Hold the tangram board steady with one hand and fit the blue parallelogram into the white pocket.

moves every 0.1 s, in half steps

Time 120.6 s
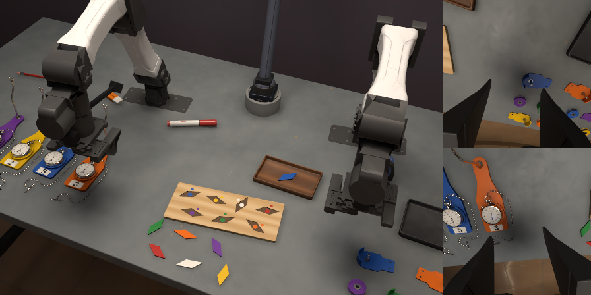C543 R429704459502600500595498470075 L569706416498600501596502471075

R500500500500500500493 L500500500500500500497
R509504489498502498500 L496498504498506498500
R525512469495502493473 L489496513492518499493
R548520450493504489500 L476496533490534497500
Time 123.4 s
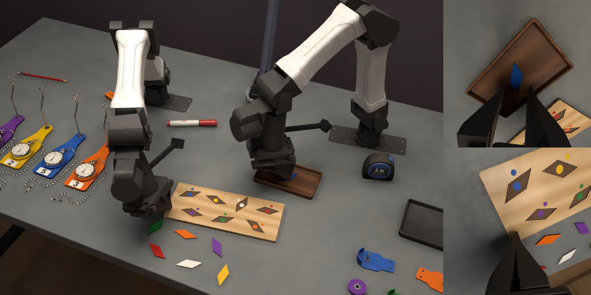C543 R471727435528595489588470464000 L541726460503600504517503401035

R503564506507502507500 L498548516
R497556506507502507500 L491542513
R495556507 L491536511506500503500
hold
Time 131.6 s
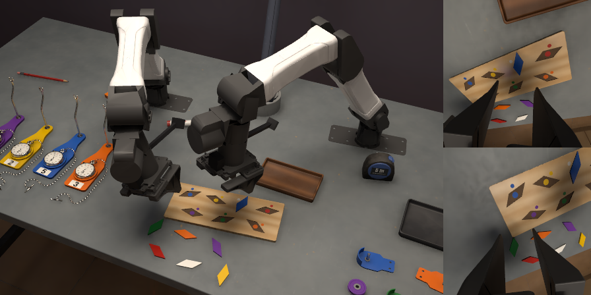C543 R471715439528596492588471462045 L512712438493600498565503424055

hold
hold
hold
hold
hold
hold
hold
hold
hold
hold
hold
hold
hold
hold
hold
hold
hold
hold
hold
L500496502
done
